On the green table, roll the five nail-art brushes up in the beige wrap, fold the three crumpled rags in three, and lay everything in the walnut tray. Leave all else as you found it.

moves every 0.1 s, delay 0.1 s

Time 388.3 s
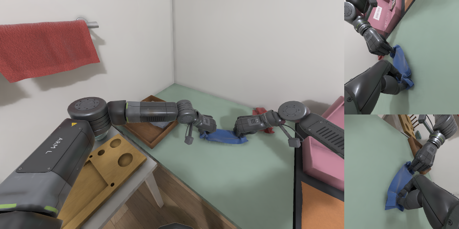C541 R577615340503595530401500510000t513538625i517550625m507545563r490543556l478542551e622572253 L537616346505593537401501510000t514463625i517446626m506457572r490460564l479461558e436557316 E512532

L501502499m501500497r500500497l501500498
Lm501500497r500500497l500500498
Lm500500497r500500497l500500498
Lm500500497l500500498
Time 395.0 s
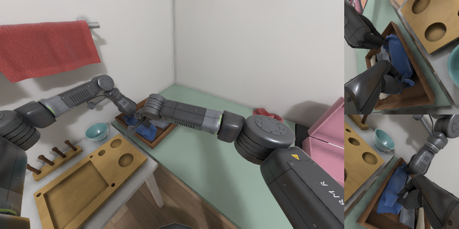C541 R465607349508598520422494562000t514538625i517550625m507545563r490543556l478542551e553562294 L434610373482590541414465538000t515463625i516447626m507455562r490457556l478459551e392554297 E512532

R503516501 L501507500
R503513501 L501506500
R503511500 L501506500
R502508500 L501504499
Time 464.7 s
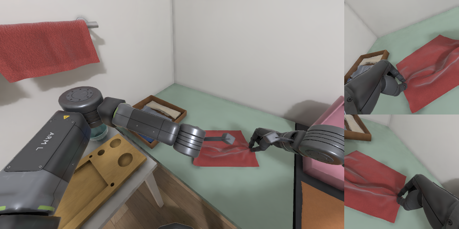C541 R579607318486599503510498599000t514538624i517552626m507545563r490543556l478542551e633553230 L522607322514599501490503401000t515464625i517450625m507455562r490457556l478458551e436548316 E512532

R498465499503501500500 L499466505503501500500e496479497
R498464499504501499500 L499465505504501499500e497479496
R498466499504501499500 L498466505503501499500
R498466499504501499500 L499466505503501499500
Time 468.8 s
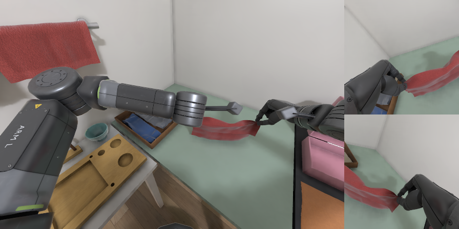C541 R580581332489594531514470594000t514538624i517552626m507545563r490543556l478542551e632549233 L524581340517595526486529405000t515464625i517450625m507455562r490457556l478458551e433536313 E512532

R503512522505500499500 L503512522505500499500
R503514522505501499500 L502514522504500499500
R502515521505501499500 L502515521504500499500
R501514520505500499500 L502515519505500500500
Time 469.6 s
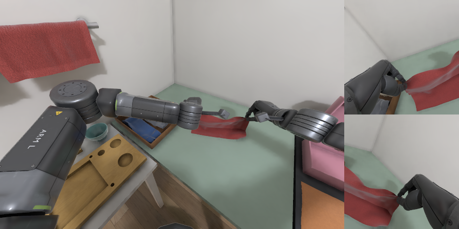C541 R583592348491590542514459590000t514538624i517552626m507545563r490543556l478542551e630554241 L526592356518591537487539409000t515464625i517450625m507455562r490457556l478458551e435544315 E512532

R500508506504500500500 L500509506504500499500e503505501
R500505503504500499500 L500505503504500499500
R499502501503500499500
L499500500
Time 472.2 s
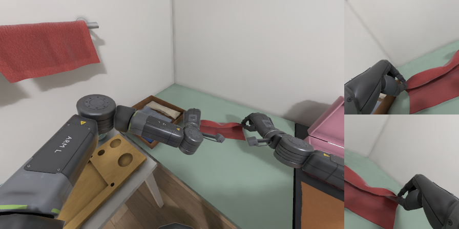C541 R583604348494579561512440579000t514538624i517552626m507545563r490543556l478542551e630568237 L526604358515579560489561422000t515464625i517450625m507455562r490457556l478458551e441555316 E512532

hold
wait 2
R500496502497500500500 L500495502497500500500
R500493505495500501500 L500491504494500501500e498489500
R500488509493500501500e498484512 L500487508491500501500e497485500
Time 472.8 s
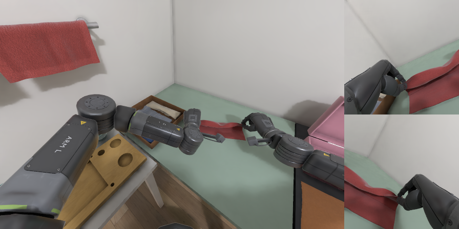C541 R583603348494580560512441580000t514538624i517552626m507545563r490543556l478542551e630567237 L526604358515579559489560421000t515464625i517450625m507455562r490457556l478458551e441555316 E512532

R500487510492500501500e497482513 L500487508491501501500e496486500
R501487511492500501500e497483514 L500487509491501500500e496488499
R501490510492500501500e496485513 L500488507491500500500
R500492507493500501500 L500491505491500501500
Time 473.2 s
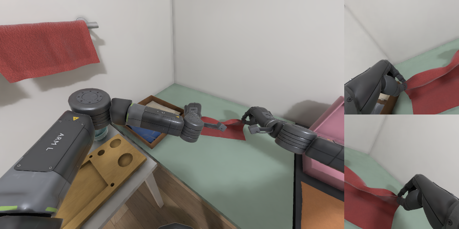C541 R583600352492586551513450586000t514538624i517552626m507545563r490543556l478542551e629561242 L527600361515586549487551415000t515464625i517450625m507455562r490457556l478458551e440550316 E512532

R500493504493500501500 L500494503492501501500
L499496501495501500500
hold
hold
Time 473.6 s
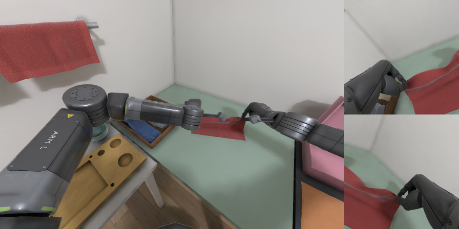C541 R584598354491590543513458590000t514538624i517552626m507545563r490543556l478542551e628557245 L527598363514591539486541410000t515464625i517450625m507455562r490457556l478458551e439547316 E512532

hold
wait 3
R498500495 L498502496
R498502490 L497504492
R497503485 L496505488
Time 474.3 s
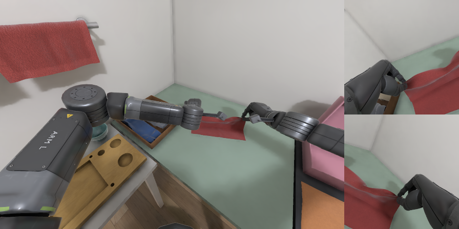C541 R584598353491590543513458590000t514538624i517552626m507545563r490543556l478542551e629557244 L527598362515591539486541410000t515464625i517450625m507455562r490457556l478458551e438548316 E512532

R496503483 L497503485
R496503481 L497504483
R496504481 L496504482
R497506481 L496506482e501501500
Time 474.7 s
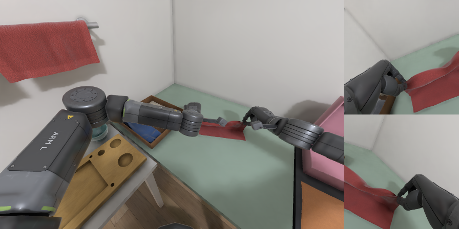C541 R583600347491590543513458590000t514538624i517552626m507545563r490543556l478542551e630558240 L526600357515591539487541410000t515464625i517450625m507455562r490457556l478458551e438549316 E512532

R496508482 L496507483
R497509484 L497508484
R497510486 L497510486
R498508490 L497510490
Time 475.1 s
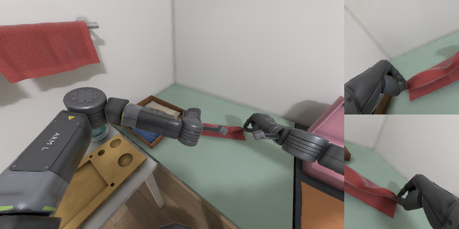C541 R582604340491590543513458590000t514538624i517552626m507545563r490543556l478542551e632560235 L525604350515591539487541410000t515464625i517450625m507455562r490457556l478458551e438550316 E512532

R498508492 L498508492
R498504496 L499504495
hold
hold
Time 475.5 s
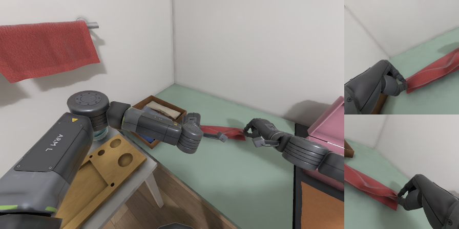C541 R581607338491590543513458590000t514538624i517552626m507545563r490543556l478542551e632561234 L525607347515591539487541410000t515464625i517450625m507455562r490457556l478458551e438552316 E512532

hold
R499495501498500500500 L499495502497500500500
R500490504495500500500 L499490505495500501500
R500484510494500501500 L500483511494500501500
R501480516494500501500e496484516 L501480516494500500500e499485499
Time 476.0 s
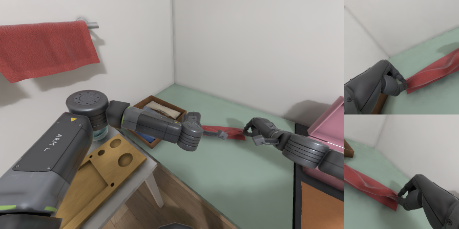C541 R581605338491591541513461591000t514538624i517552626m507545563r490543556l478542551e632560235 L525605348514592536486538409000t515464625i517450625m507455562r490457556l478458551e437551316 E512532

R502480521494500501500 L502479521494500500500
R503481525494500500500 L503482525494500500500
R503486528495500500500 L503487528495500500500
R503490530495500501500 L503491530495500500500
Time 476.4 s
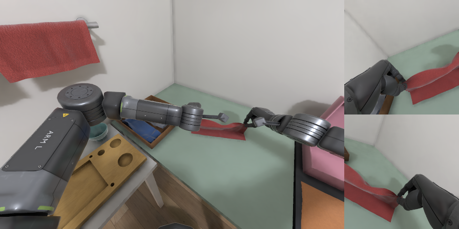C541 R583598346490594533514469594000t514538624i517552626m507545563r490543556l478542551e630554242 L526598356514595528486530406000t515464625i517450625m507455562r490457556l478458551e437546316 E512532

R503496530495500501500 L503496530495500500500e509498500
R503500528495501501500 L503501529494500501500
R503504525495501500500 L503504526495500501500
R503506521494500500500 L502506521495500500500
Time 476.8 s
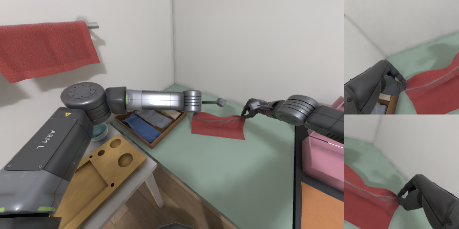C541 R584597359488596525515477596000t514538624i517552626m507545563r490543556l478542551e624552254 L528598369512597520486522403000t515464625i517450625m507455562r490457556l478458551e442546316 E512532

R502506516494500501500 L502506516495500500500
R501504511495500501500 L501504511495500500500
L500501505
hold
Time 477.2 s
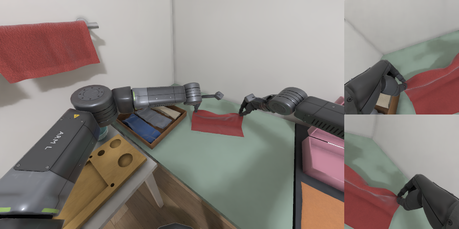C541 R585600364487598518515484598000t514538624i517552626m507545563r490543556l478542551e620552259 L529600375512598513486515402000t515464625i517450625m507455562r490457556l478458551e444548316 E512532

L499499499500500499500
R499499499
R499499500
hold
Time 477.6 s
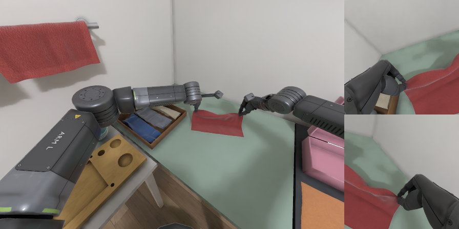C541 R585600365487598518515484598000t514538624i517552626m507545563r490543556l478542551e620552260 L529600375513598512486514402000t515464625i517450625m507455562r490457556l478458551e445548316 E512532

hold
R498499496 L498499496
R497499492e502497497 L497499492500500501500
R497500487 L496500487
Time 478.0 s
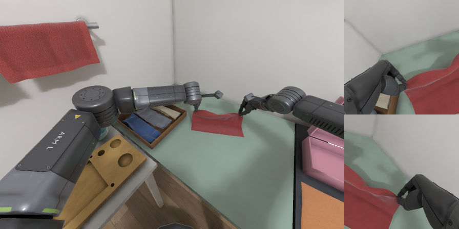C541 R585600364487598518515484598000t514538624i517552626m507545563r490543556l478542551e620552259 L529600375513598512486514402000t515464625i517450625m507455562r490457556l478458551e444548316 E512532

R497500484 L496500485
R497501481501500499500 L496500482502500499500e492497500
R496501480504501499500 L496500480504501499500
R496501479505501499500 L496501479505501499500
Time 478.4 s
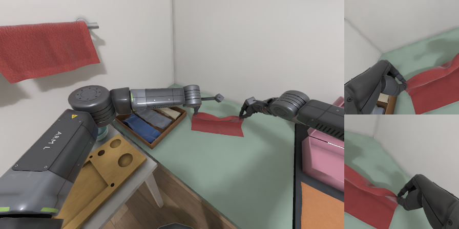C541 R584601359488598518515484598000t514538624i517552626m507545563r490543556l478542551e623551256 L528601369512598513486515402000t515464625i517450625m507455562r490457556l478458551e442547316 E512532

R496502479506501499500 L496502479506501500500
R496503480506501499500 L496504480506501500500
R496506481506501499500 L497505481506501500500
R496506482506501499500 L497506482506501499500
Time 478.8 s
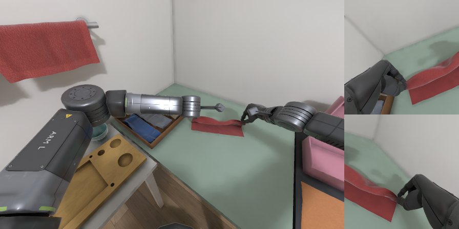C541 R583602351489596526516476596000t514538624i517552626m507545563r490543556l478542551e627554248 L526602362513597521484523404000t515464625i517450625m507455562r490457556l478458551e438547316 E512532

R497508484506501499500 L497507484506501499500
R497508486506501499500 L497509486506501499500e499504500
R497508489506501499500 L497508489506501500500
R498504493 L498504493
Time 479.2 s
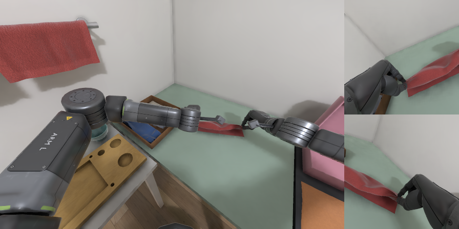C541 R582606345491593535517467593000t514538624i517552626m507545563r490543556l478542551e630559242 L526605356514594530483532407000t515464625i517450625m507455562r490457556l478458551e437550316 E512532

hold
hold
hold
hold
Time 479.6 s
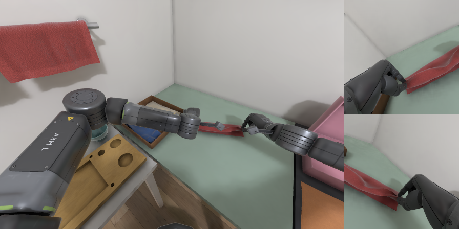C541 R582607344492592537517465592000t514538624i517552626m507545563r490543556l478542551e630559241 L525606355514594532483534407000t515464625i517450625m507455562r490457556l478458551e437550316 E512532

L499499499
hold
R499501498502500499500 L499501499502500499500
R499504496506500499500 L499505498506500499500
R498508495509500498500e502510493 L499509498509499499500
R498509496510500498500e501512494 L500510498511499499500
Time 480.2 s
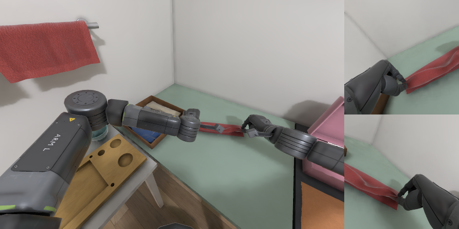C541 R582608344493590543517459589000t514538624i517552626m507545563r490543556l478542551e630562239 L526608355515591538483540410000t515464625i517450625m507455562r490457556l478458551e437552316 E512532

R498510499510500498500e500513496 L500510501511500498500
R499509500510500499500 L500510502510500498500
R499507501511500498500 L499509502510500499500
R499505500510500498500 L500506501510500499500
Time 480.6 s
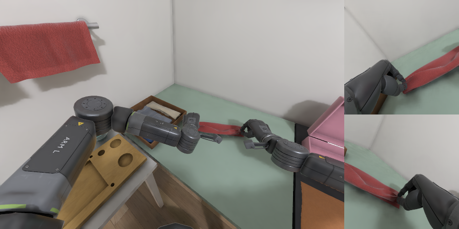C541 R582612344495583555516446583000t514538624i517552626m507545563r490543556l478542551e630567238 L526612356517585550485552416000t515464625i517450625m507455562r490457556l478458551e439558316 E512532

R499503499508500498500 L499503500508500499500
R499501499 L499501500505500499500
R499499499502500500500
hold
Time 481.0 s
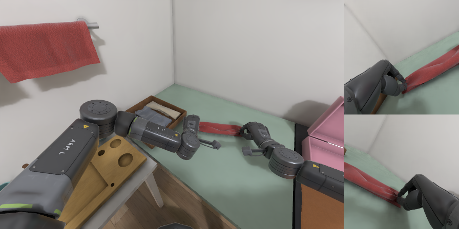C541 R582613344496579561515440579000t514538624i517552626m507545563r490543556l478542551e630570237 L526613356517581557485559421000t515464625i517450625m507455562r490457556l478458551e440560316 E512532

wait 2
L499498498t502476491
R499499499t502512495i501489494m500499503r500499502l500499501 Lt501485495i502512495m500500503r499501502l500501501
R499499497t501495499i499508499m500498507r500499504l501498506 L499498497t500503499i499492500m500501506r500501503l501502505
R499499496t501482500i498520500m500499507r500498508l501498505 L498499496t500515500i498477501m500501510r500502508l501503506
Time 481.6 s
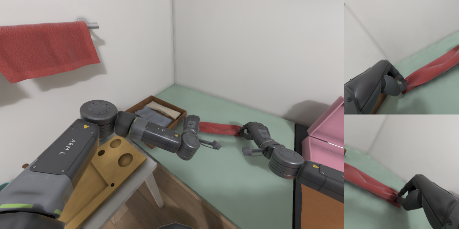C541 R582613344496579561515440579000t514538624i517552626m507545563r490543556l478541551e630570237 L526613356517581557485559421000t515464625i517450625m507455563r490457556l478458551e440560316 E512532

R498498494t502479501i499523500r500499505 L498499494t500518500i499475500m500501508r500501505l501502506
R498498493t501484501i499517501m500500502l500500502 L498498493t500517500i499481500e502496501
R498498493t500494500i500506500m500500502r500500502l500500502 L498498493499500500500t500508499i500494499m500500502r500500502e502496501
R498498493499500500500m500500504 L498498493t500503500r500500502l500500502
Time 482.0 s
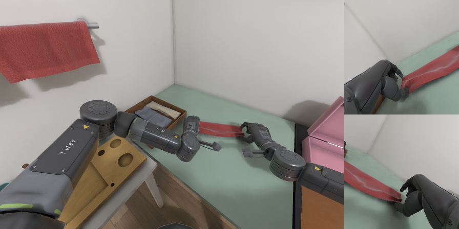C541 R582613342496579561515440579025t515519624i515575625m507544570r490541563l478539556e631570235 L526612354517581557485559421025t515481624i515425625m507457573r490459563l479461558e440559316 E512532

R498497492498500500500i500499500r500500502l500500502 L498498492498500500500r500500502
R497497491497500500500r500500502 L498497491498500500500r500500502
R498496491497500500500 L498496491497500501500t499500500r500501501
R498495492497500501500r500499501l501500501 L498495492497500501500r500501501
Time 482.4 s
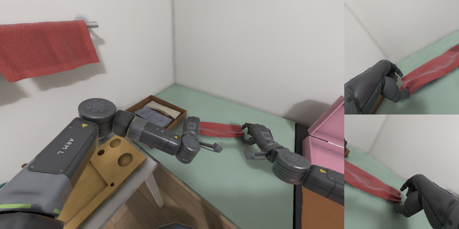C541 R581612339496581559515442580025t515519624i515574625m507544574r490541565l478539559e631568233 L525612351517582554485557419026t515482624i515426625m507456574r490459565l478461560e440558316 E512532

R499492493497500501500 L498492493497500500500t500499500
R498490495497500500500 L498490495497500500500
R498489497495499500500 L499489497496500501500
R499490499494498500500 L499491499494502502500
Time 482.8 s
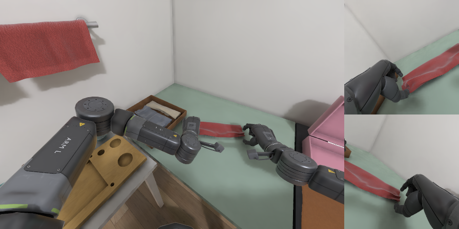C541 R581609336495583555515446583025t515519624i515574625m507544574r490540566l479539559e632566232 L525609348517585551485553417025t515481624i515426625m507456574r490460566l478461560e438556316 E512532

R500491500492497500500e501485502 L499491500492503503500
R499491500492497500500 L499491500492503503500
R499492500 L499493500495502501500
R499497499498499500500
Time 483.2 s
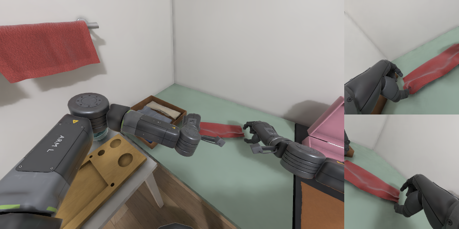C541 R581607337493588547513454588025t515519624i515574625m507544574r490540566l479539559e632562233 L525607348515590542480544412025t515481624i515426625m507456574r490460566l478461560e436553316 E512532

hold
L500498499
hold
hold
R499495500496498500500 L499495500497503502500
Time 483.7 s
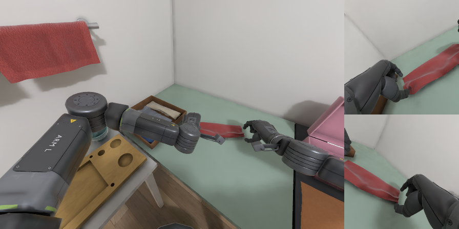C541 R581607336493589546512455589025t515519624i515574625m507544574r490540566l479539559e632561233 L525607348515590541480543412025t515481624i515426625m507456574r490460566l478461560e436553316 E512532

R499492501493495500500 L499492500494505503500
R499489502491493499500 L499490502492507505500e493483499
R498490502490492498500 L499492502491507505500e495483498
R498490503490492497500 L500490504492509506500
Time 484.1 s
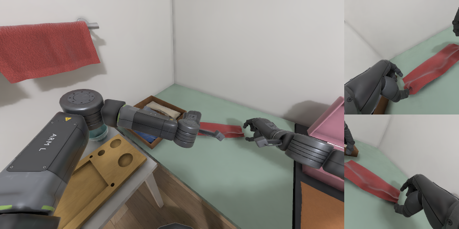C541 R581604336491592537506464593025t515519624i515574625m507544574r490540566l479539559e632557234 L525604348513594533472535411025t515481624i515426625m507456574r490460566l478461560e434547315 E512532

R499489504491491497500 L500489503492510506500
R498492504491490497500 L500492503493511506500
R499492505492489496500 L501492504494511506500
R498493505492487495500 L501493505495512507500
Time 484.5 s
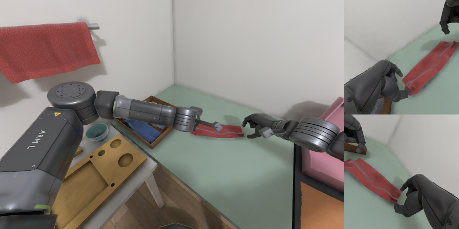C541 R581602338491596525495474596025t515519624i515574625m507544574r490540566l479539559e631553237 L525602350510597522459524412025t515481624i515426625m507456574r490460566l478461560e432544315 E512532

R498493506493487495500 L501493505495514507500
R498494506494486494500 L502495505496515507500
R498495506495485494500 L502495505498515507500
R497496507496484494500 L502496505499516507500
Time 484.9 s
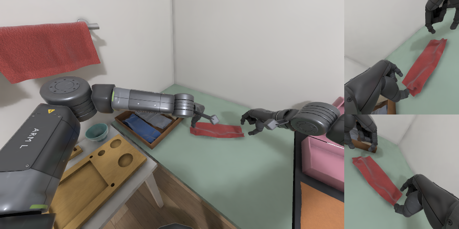C541 R581600340495599513474486595025t515519624i515574625m507544574r490540566l479539559e629548243 L526600352503599514440513421025t515481624i515426625m507456574r490460566l478461560e433539314 E512532

R497497507497484494500 L502497505500517507500e505495500
R498499507498483493500e493496515 L501499506501517506500e505496500
R498500506499483493500 L501500506501517506500
R498500506500483493500 L501501505502518506500
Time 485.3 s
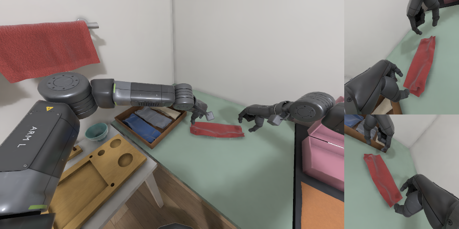C541 R580599342500600509455492589025t515519624i515574625m507544574r490540566l479539559e627547247 L527599353497599514425507434025t515481624i515426625m507456574r490460566l478461560e434537314 E512532

R497502506501483494500 L501502504503518505500
R499503506502483495500 L501503504504518504500
R499503505502482495500 L501503505504518504500
R499503504502482495500 L501504504504518503500
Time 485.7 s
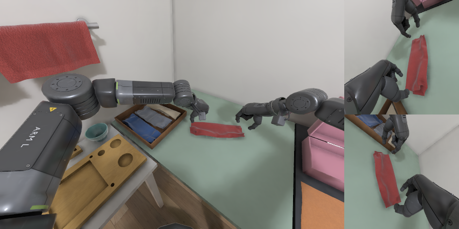C541 R580600345506599510435496576025t515519624i515574625m507544574r490540566l479539559e625548252 L528600356494598518411503455025t515481624i515426625m507456574r490460566l478461560e435539314 E512532

R498503504503483495500 L500504503505518503500
R498504503504484496500 L499505503505517502500
R498505502504484497500 L499505502505517502500
R499505502504484497500 L499505502504516501500e499510501
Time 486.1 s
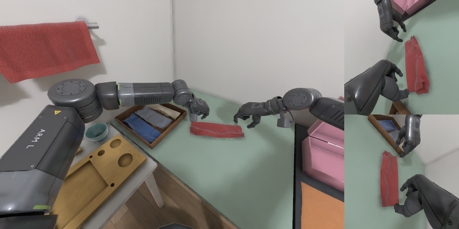C541 R580603347509598517418498557025t515519624i515574625m507544574r490540566l479539559e623552255 L528603358495596526402500480025t515481624i515426625m507456574r490460566l478461560e434544315 E512532

R499506502504485497500 L499505501504516501500
R499505501504486498500 L499505501504515500500
R499505500503487498500e497505505 L499505500504514500500
R500504500503487498500e497504505 L499505500504513499500
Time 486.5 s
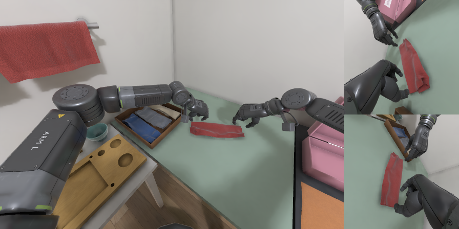C541 R580605349508597523408498539025t515519624i515574625m507544574r490540566l479539559e622555257 L529605359500595532400500501025t515481624i515426625m507456574r490460566l478461560e434548315 E512532

R499504500503488499500e497505504 L499505499504512499500
R499504499503489499500 L498504499503511499500
R499503499503491499500 L498503499503509500500
L498502499502506500500
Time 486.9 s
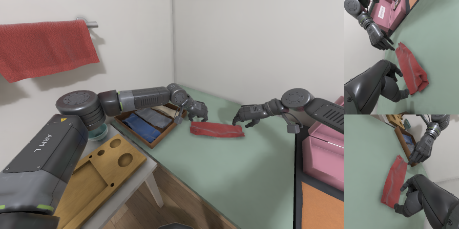C541 R580607349505596528403498525025t515519624i515574625m507544574r490540566l479539559e621556258 L529607359506593536401500516025t515481624i515426625m507456574r490460566l478461560e433552315 E512532

R499500499501498500500
hold
R499499499
hold
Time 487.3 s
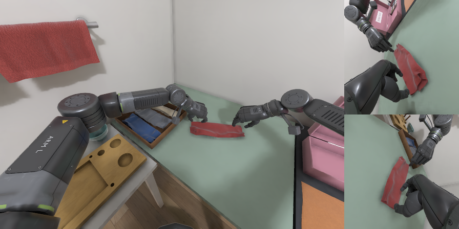C541 R580607349504595530402498520025t515519624i515574625m507544574r490540566l479539559e621557258 L529607359508593537402500521025t515481624i515426625m507456574r490460566l478461560e432553315 E512532

R499498499499502500500t500505500i500494500 L500499499499498500500t500495500i500504500
R498498499498505500500t500511500i500490500 L500498498498495500500t500490500i500510500
R498497499497508501500t501510499i501490498m500500499r500500499l500500499 L500497497496492500500t500494499i500504499
R498497498496510501500t500499500i500499500m499500500r500501500l500499500 L500497497496490500500t501481495i502518495m500500498r500500498l501499498
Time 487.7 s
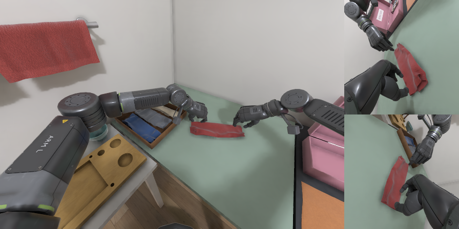C541 R580607349506596527403498526012t515527624i515566625m507544574r490540566l479539559e621557258 L529607359506594535401500515014t515474624i515432625m507456574r490460566l478461560e433552315 E512532

R497497498496512502500t500501500i500499500r500501500l500500501 L500497497495488500500t500498500i500502500m500500501r500500501l501500500e504489500
R496497498496512502500t501508498i501492498l501500500 L500497496495487500500r500500501
R497496498495513502500t503527491i504474490m500500497r500500497l501501498 L500497496494486500500t500504502i499496502r500500501l500500501
R497496498495514503500t499501501i499500501m500500501r500499500l501500500 L501497496494485499500t502483494i503517494m500500498r500500498l500500498
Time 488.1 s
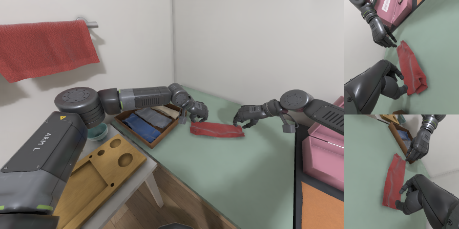C541 R579607348507598520409498541000t516536621i517555622m506544573r490541565l479539559e622555257 L529607357500596528400501498010t515470624i516435625m507457574r490460566l479461560e434548315 E512532

R497497498495516503500t500504500i500498500m501500500r500499500l500500499e501492498 L500497496493484499500t500500501i500500501m499500500r500500499l499500500
R497497498495516504500t500507498i500494498m500500497r500500497l500500497 L500497495493484498500t500494498i500504499m500500499l500500499
R497497497495517504500t499493502i498507502m500500501r500500501l500500501 L500498495493483498500t499510503i498490503m500500501r500500501l500500501
R497498497495517504500i498511503 L500498496493482497500
